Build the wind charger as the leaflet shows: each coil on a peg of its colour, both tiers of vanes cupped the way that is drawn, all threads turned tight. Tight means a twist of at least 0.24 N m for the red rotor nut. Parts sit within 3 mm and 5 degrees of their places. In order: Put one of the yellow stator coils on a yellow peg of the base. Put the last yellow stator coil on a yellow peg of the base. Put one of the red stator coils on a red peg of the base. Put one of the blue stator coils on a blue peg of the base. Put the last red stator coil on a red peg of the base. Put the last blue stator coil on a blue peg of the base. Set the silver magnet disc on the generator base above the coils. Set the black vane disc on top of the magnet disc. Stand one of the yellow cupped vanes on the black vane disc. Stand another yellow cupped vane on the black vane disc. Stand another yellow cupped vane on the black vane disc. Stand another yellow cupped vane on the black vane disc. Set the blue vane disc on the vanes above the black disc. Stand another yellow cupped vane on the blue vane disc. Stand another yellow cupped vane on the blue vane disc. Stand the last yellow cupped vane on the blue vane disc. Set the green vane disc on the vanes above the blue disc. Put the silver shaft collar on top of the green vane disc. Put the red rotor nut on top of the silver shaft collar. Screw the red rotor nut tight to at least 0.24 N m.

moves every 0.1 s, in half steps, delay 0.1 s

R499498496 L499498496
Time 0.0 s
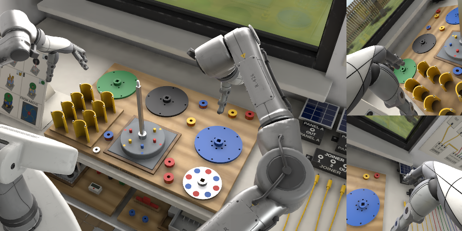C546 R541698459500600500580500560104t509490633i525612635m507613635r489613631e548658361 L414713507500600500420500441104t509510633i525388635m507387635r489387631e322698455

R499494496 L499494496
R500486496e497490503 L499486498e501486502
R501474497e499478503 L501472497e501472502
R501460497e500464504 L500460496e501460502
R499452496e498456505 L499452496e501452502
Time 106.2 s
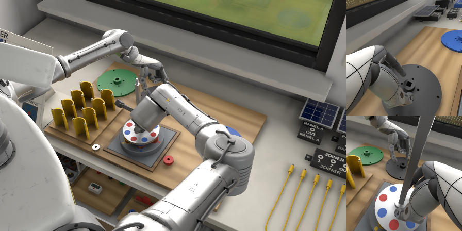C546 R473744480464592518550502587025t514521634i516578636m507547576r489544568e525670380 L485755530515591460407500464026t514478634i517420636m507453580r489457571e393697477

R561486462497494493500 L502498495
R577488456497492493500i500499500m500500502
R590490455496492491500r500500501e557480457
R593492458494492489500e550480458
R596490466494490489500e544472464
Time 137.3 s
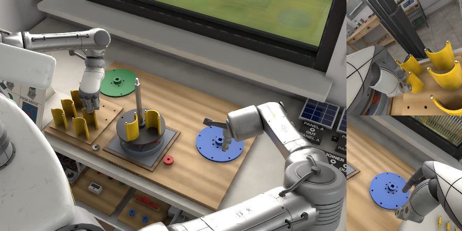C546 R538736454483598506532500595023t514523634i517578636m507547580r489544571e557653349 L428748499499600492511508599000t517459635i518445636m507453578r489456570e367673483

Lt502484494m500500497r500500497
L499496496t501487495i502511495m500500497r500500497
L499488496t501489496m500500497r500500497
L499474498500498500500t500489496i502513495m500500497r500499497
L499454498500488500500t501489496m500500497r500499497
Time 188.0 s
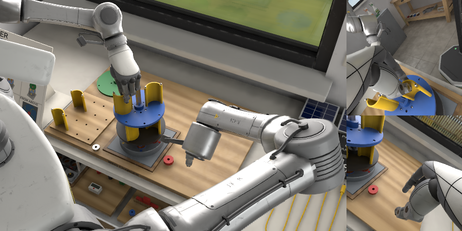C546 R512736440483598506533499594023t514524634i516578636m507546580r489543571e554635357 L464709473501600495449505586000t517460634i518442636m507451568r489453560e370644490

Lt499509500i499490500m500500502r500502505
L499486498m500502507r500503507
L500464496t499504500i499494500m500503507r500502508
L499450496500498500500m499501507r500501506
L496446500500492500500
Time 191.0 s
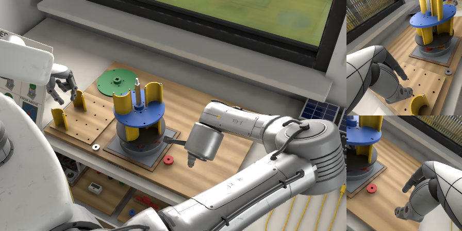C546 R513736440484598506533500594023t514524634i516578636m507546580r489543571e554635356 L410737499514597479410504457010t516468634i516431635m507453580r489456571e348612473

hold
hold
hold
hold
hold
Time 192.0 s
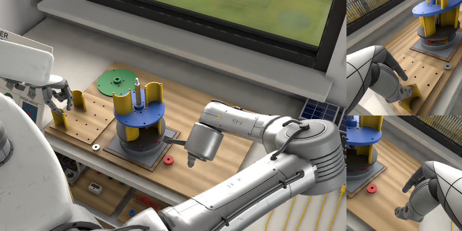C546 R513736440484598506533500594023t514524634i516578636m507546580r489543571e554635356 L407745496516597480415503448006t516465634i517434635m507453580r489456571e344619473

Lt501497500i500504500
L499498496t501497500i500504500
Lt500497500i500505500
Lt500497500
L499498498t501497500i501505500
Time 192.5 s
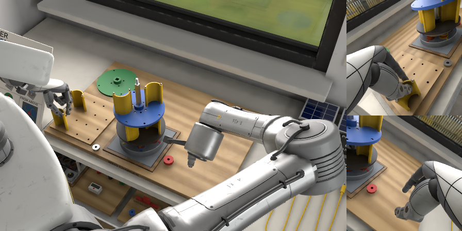C546 R513736440484598506533500594023t514524634i516578636m507546580r489543571e554635356 L407748496516597480415503448000t517461634i517440636m507453580r489456571e343622473

Lt501496501
Lt500501500
Lt500496498i501505498m500500499
Lt501491496i502510496m500500496r500500497
L499496498t502487495i502511495
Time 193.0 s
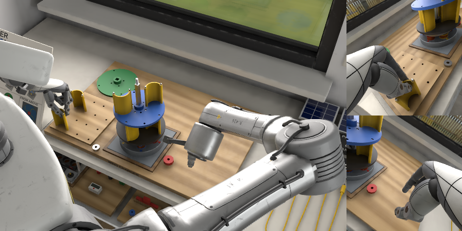C546 R513736440484598506533500594023t514524634i516578636m507546580r489543571e554635356 L407748496516597480415503448000t517460634i518443636m507453580r489456571e343622473

L499488498t501487496m500500496r500500497
L500476496t501488496i501511496m500500497r500500497
L500456496t501488496m500500497r500500497
L501434497t501489496m500500497r500500497
L506410504500502500500t501489496m500500497r500499497
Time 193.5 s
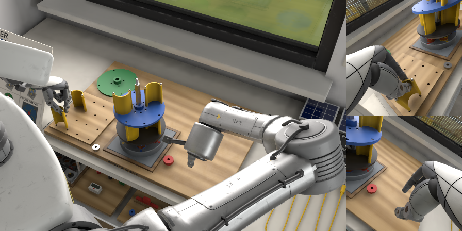C546 R513736440484598506533500594023t514524634i516578636m507546580r489543571e554635356 L406744497516597480415503448000t517458634i518444635m507453574r490456566e345617473

L511396507499504498500
L519390510499508498500t501488496m500500497r500499497
L530390510499512498500
L544398505500516500500t501488496m500500497r500499498
L559406493500518500500
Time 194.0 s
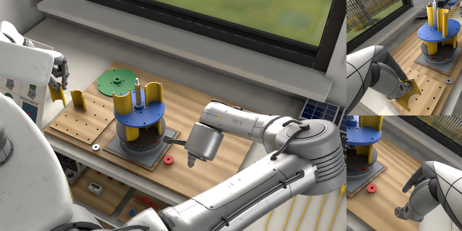C546 R513736440483598506533500594023t514524634i516578636m507546580r489543571e554635356 L410718499515597480412504452000t517458634i518444635m507453570r489455562e361591470

L571416473500520500500t501488496m500499498r499499499e544444475
L575424455497522499500e517456472
L572432441497522499500e491470471
L569436433499522498500e481480471
L570440431499520498500e480486475
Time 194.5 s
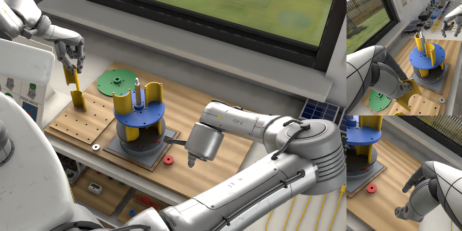C546 R513736440483598506533500594023t514524634i516578636m507546580r489543571e554634356 L427698492511597477405503468000t517458634i518444635m507452568r489454561e368576462

L571444428499520498500e485492482
L573448426499520498500e490496491
L577452426499520498500e498500501
L581458427499522498500e509508514
L585468430499522498500e521516528
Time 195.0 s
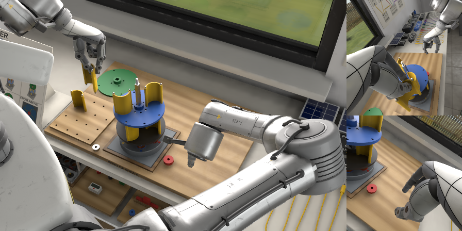C546 R513736440484598506533500594023t514524634i516578636m507546580r489543571e554634357 L446684475507597475401503486000t517458634i518444635m507452568r489454560e365573456

L588486439497524499500e538532550
L592508455497524499500e560542563
L587536480499522498500
L578556498499520498500
L565574514499518496500
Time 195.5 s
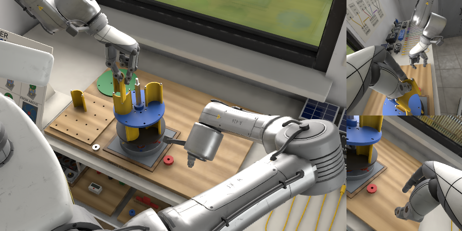C546 R513736440484598506533500594023t514524634i516578636m507546580r489543571e554635357 L468684462500597474400502506000t517458634i518444635m507452568r489454560e378579467

L553588521499518496500
L533586520499518496500
L518574513500516496500
L507546506501510497500
hold
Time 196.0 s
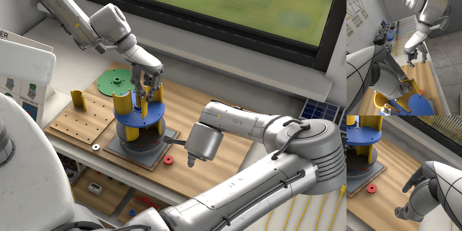C546 R513736440484598506533500594023t514524634i516578636m507546580r489543571e554635357 L480704466496596473403503523000t517458634i518444635m507452568r489454560e397595479

hold
hold
L497502497502498495500
L496504495504498492500
L495504498502498493500
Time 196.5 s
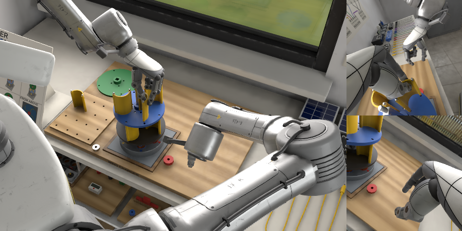C546 R513736440484598506533500594023t514524634i516578636m507546580r489543571e554635356 L480706466498597474403504525000t517458634i518444635m507452568r489454560e397597480

L497502497
L499504498e513502501
L500506496
L500508496
L499508496e517500500
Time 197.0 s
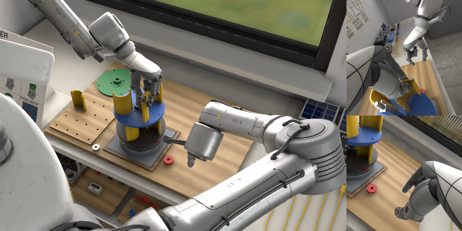C546 R513736440484598506533500594023t514524634i516578636m507546580r489543571e554634356 L480708466501597475403507524000t517458634i518444635m507452568r489454560e394600482

L497504499e516496498
Le513498500
hold
hold
hold
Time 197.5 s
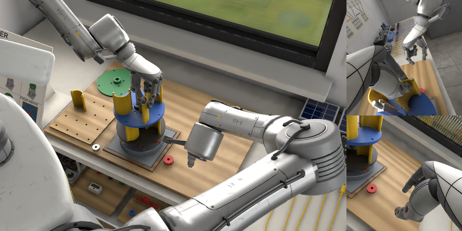C546 R513736440484598506533500594023t514524634i516578636m507546580r489543571e554634357 L480709466501597475403507524000t517458634i518444635m507452568r489454560e396600482

hold
Lt501494498i501506498
L499498496t500499500i500501500
Lt500501500i500499500
hold
Lt500501500i500499500
Lt500501500i500499500
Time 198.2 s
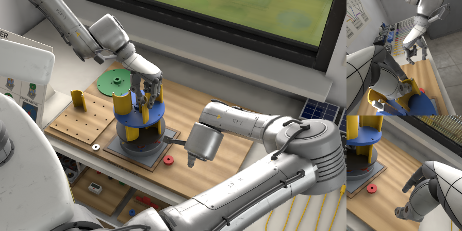C546 R513736440484598506533500594023t514524634i516578636m507546580r489543571e554634357 L480709466501597475403507524000t517460634i518442636m507452568r489454560e395600482

L499496496t499505500i499495500m500500501r500500501
L499492496t499509500i499489499m500500502r500502505
L500476496m500501508r501503507
L499458498t499504500i499493500m500501505r501502507
L491452499503498501500m500503505r500500506
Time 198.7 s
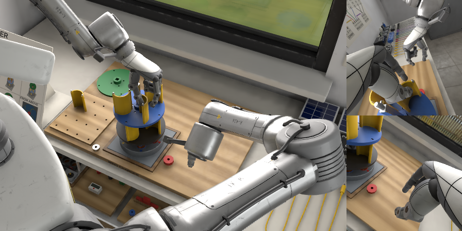C546 R513736440484598506533500594023t514524634i516578636m507546580r489543571e554634357 L480707466501597475403507524009t516468634i517432635m507453573r489457566e395598481

L476454505504494500500t500499500m500502504r500500504
L444460517508484499500
L418468531513476500500
L408478534515472499500m499499502
L413486535517472500500
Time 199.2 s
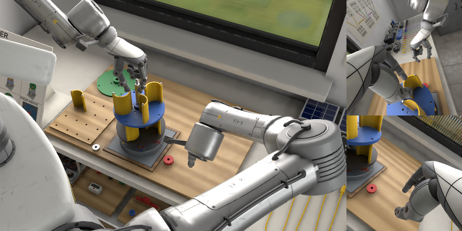C546 R513736440483598506533500594023t514524634i516578636m507546580r489543571e554634357 L468697471504598482401506512008t516467634i516431636m507455577r489457571e380591476

L422494538516472503500
L431504543516472503500m500499502
L435514550517470504500
L436530558519468506500e447534490
L437542564519466506500
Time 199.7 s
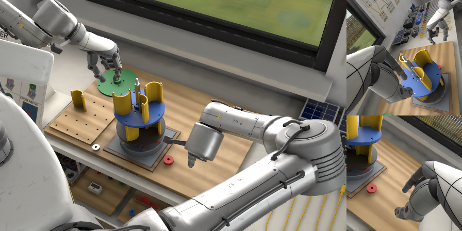C546 R513736440483598506533500594023t514524634i516578636m507546580r489543571e554635356 L450698484507600497401506487009t516467634i516431636m507454580r489457571e354596470

L438558568519466506500m500499500
L444564568518466508500
L446570567519466510500
L445572563519464510500
L443574560519464510500
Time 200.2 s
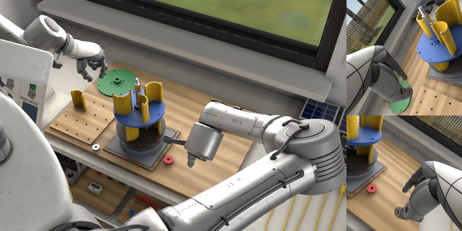C546 R513736440484598506533500594023t514524634i516578636m507546580r489543571e554634356 L436714502499599514409505459009t516467634i516431636m507453580r489457571e348607472

L443576558518464513500
L441578554518464513500
L444578549516466513500
L454570537513472512500
L469560525511478511500
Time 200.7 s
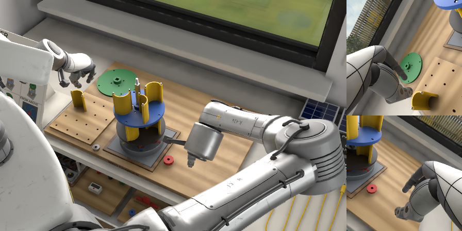C546 R513736440484598506533500594023t514524634i516578636m507546580r489543571e554635356 L422734517484596524425504434009t516467634i516431636m507453580r489457571e348623477

L483536511507486508500
hold
hold
hold
L501510497500502500500t500499500i500502500
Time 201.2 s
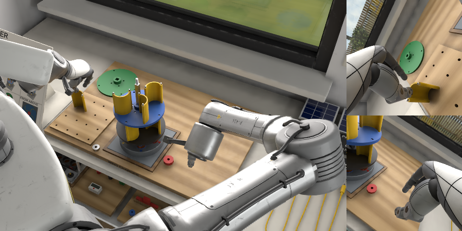C546 R513736440484598506533500594023t514524634i516578636m507546580r489543571e554634356 L418740520478594526431504428009t516467634i516431636m507453580r489457571e348632479

L501524497t501496500i501505500
L499534498
L499534498t501496500i501505500
L499522496t500497500i500505500
Lt500497500i500505500
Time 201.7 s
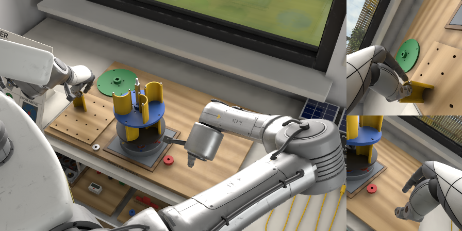C546 R513736440484598506533500594023t514524634i516578636m507546580r489543571e554635356 L419747520478594526430504429002t516463634i518437636m507453580r489457571e349638479

Lt500497501i500505500
Lt501497501i501506500
Lt501496500
Lt501494500
Lt500496499i500504499
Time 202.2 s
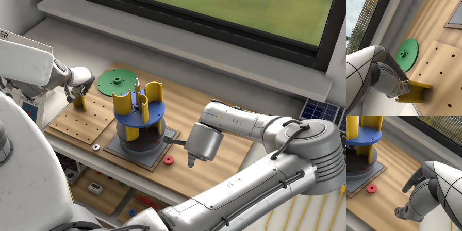C546 R513736440484598506533500594023t514524634i516578636m507546580r489543571e554634356 L419748520478594526430504429000t517460635i518443636m507453580r489457571e349639479

Lt501492497i501509497m500500498r500500499
Lt501488495i502514495m500500496r500500497
Lt501486495i502514495
L501496497t501485495i502514495m500500497r500500497
L501488497t501486495m500500497r500500497
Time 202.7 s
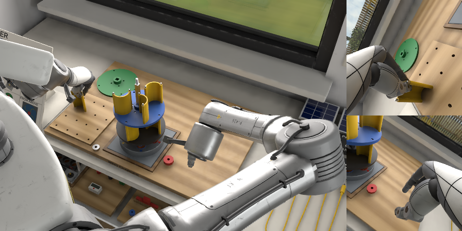C546 R513736440484598506533500594023t514524634i516578636m507546580r489543571e554635356 L419748520478594526430504429000t517458634i518444636m507453576r489457568e349639479

L499476498500498500500t501486495m500500497r500500497
L501456497500490500500t501486495m500500497r500500497
L504440500500482500500t501486495m500500497r500499497
L513432506500472500500t501485495i502512495m500500497r500499497
L519432510500464500500t501485495m500500497r500499497
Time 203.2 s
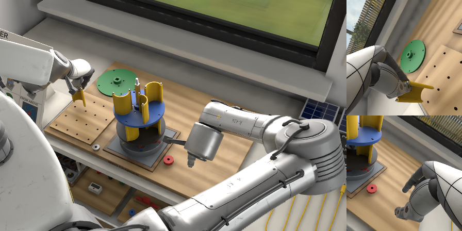C546 R513736440484598506533500594023t514524634i516578636m507546580r489543571e554634356 L419739520476594524437504423000t517459635i518445635m507453572r489456564e349634479

L525438514501460502500t501485495m500500497r500499498
L528446517501460502500t502485495m500499498
L533452520501460502500t502484495i502510496m500499498r500498499
L534454523503460501500t502484495
L537454529503460501500t502484494
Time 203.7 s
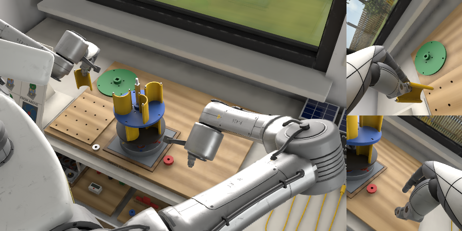C546 R513736440484598506533500594023t514524634i516578636m507546580r489543571e554634356 L426725525469594514467504406000t517460635i518447635m507452568r489454561e354633482

L539452535500462500500t502484494
L543444541500462500500t502484494e560526529
L545436547501460502500
L546430543501460502500
L544432531501460502500
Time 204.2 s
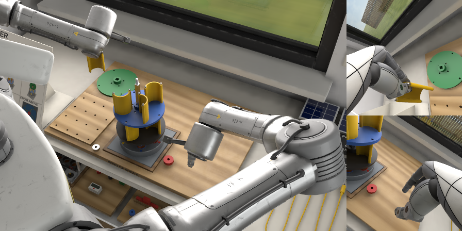C546 R513736440484598506533500594023t514524634i516578636m507546580r489543571e554634356 L436711535466594503501503400000t517460635i519447635m507452568r489454560e366640488

L540442509503460501500
L537456486503460501500
L534472466503462501500e568508515
L531484456500462500500e565488514
L530490450500460500500e564472512
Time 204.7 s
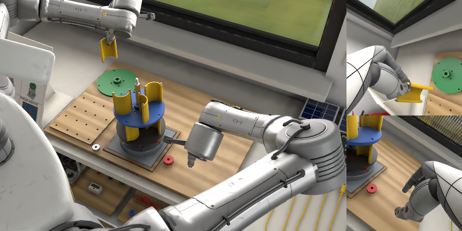C546 R513736440484598506533500594023t514524634i516578636m507546580r489543571e554634356 L446701534467594492535504406000t517460635i519447635m507452568r489453560e383644493

L530494444500460500500
L527498441500460500500
L524502440498460501500e565438503
L522500440500460500500e565446501
L522500440500460500500e559460499
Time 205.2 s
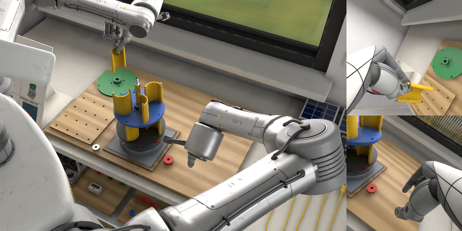C546 R513736440484598506533500594023t514524634i516578636m507546580r489543571e554634356 L453700519472594481565504424000t517460635i519447635m507452568r489453560e397633495

L522504440498460501500e557472498
L521506443498460501500e556472496
L520508445500460500500e549472494
L516506447500460500500t503483495i501509497e547470493
L515506449499460498500e544470492
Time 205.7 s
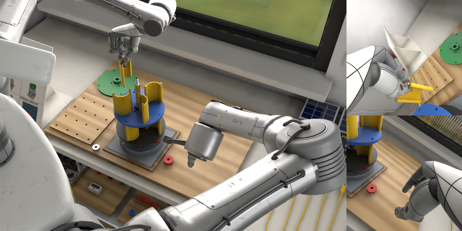C546 R513736440484598506533500594023t514524634i516578636m507546580r489543571e554634357 L459702505480594473587505451000t517460635i519447635m507452568r489453560e409624494

L515506454497460499500e545466489
L514508456497460499500e543468488
L511506462500460500500e540466487
L507506467500460500500e548450480
L506504476500462500500e558438472
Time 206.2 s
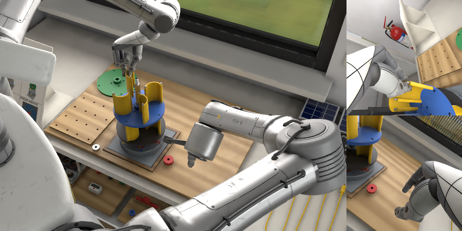C546 R513736440484598506533500594023t514524634i516578636m507546580r489543571e554634357 L463704494490594467599505484000t517458635i518445636m507452568r489453560e418614492

L503506486499470498500e552452474
L501508491500478500500e539478483
L499506496500488500500e522494492
hold
hold
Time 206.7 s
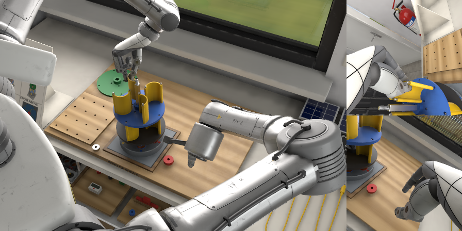C546 R513736440484598506533500594023t514524634i516578636m507546580r489543571e554634357 L464706492498594466600504505000t517458635i518445636m507452568r489453560e427604487

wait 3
L499498496
hold
L499498496
hold
hold
L500500494503494501500e522492492
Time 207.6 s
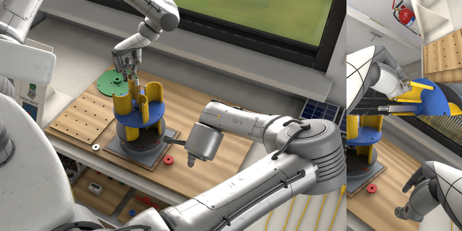C546 R513736440484598506533500594023t514524634i516578636m507546580r489543571e554634357 L464706492498594466600504505000t517458635i518445636m507452568r489453560e427604487

L497500493504490500500e532480484
L500500494e527488488
L499500496e516502496
L497504499
L497508499
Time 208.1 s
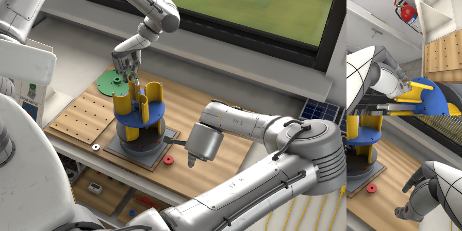C546 R513736440484598506533500594023t514524634i516578636m507546580r489543571e554634357 L464707492499595467599504509000t517458635i518445636m507452568r489453560e430601485

L499508496
L500506496
L500502496
hold
hold
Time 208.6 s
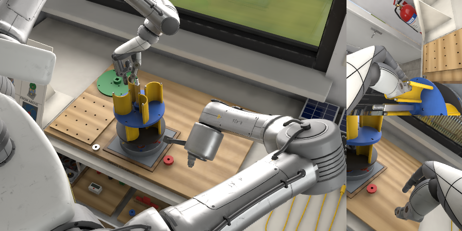C546 R513736440484598506533500594023t514524634i516578636m507546580r489543571e554634357 L464709492499595467599504509000t517458635i518445636m507452568r489453560e431602485

hold
Lt502492497i501506498
Lt500499500i500499500
Lt500501500
hold
Lt500500499i500498501
Li499497501
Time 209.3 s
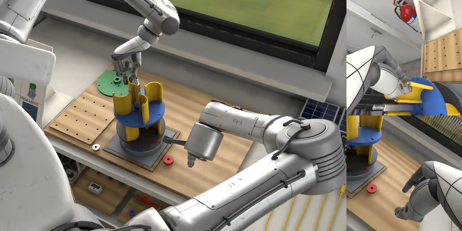C546 R513736440484598506533500594023t514524634i516578636m507546580r489543571e554634357 L464709492499595467599504509000t517461635i518445635m507452567r489453560e431602485

L500496496t500503499i499492500m500500501
L499492496t499507500i498484500m500501506r500502505
L499474496t498510500i498485499m500503506r500501506
L499456498t498510500m500500506r500501506
L499446503503504501500t499510500i500492500m500500503r500501506
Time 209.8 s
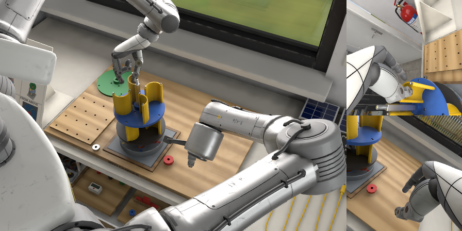C546 R513736440484598506533500594023t514524634i516578636m507546580r489543571e554634357 L464706492499595468599504509011t515469634i516430635m507454573r489455565e430601485

L497446514504512500500t498510500i500492500m500500502
L495454544509524501500t499507500m500500502r500501504
L494464575513532500500t500503500m500500502
L494480596513536500500m500500505
L493492605514538497500t500499500
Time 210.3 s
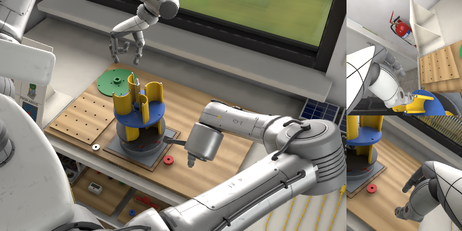C546 R513736440484598506533500594023t514524634i516578636m507546580r489543571e554634357 L463695503494596474600504492026t514479634i516421635m507453577r489456571e427595483

L494502609516538496500m500500502e489534517
L498510608515538494500m500500501e479552525
L504522601515540494500e486558525
L510534595514540492500e489560523
L514548582516538492500e494558519
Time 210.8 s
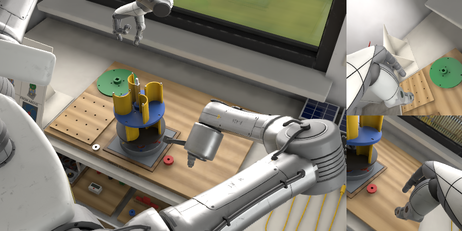C546 R513736440484598506533500594023t514524634i516578636m507546580r489543571e554635357 L462698531491599487591503459025t514478634i516420635m507454580r489456571e423603488

L514558572515538490500e499552515
L508570557513540489500e489556517
L500578545513540489500e475560518
L485588533512538487500
L475592524511538485500
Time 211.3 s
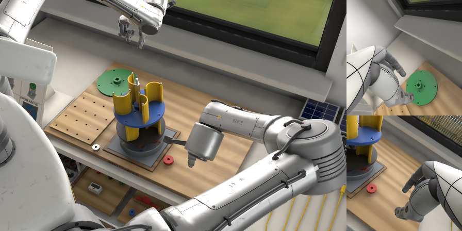C546 R513736440484598506533500594023t514524634i516578636m507546580r489543571e554634356 L465715549496600499573502432025t514478634i516420635m507454580r489456571e419617492

L461594517510538486500e437560515
L451594512510540486500
L443592508507540485500
L442590505507538485500e422564504
L441584501505538485500
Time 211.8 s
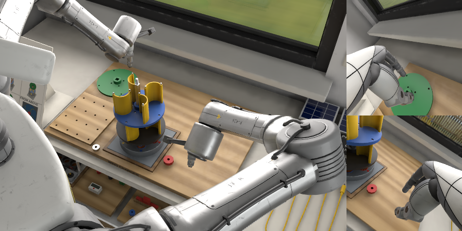C546 R513736440484598506533500594023t514524634i516578636m507546580r489543571e554634356 L455739554508600505546501411025t514478634i516420635m507454580r489456571e403630495

L444578500504538483500
L458560497503532486500
L471542496502526489500
L488520496
L494506496500506496500
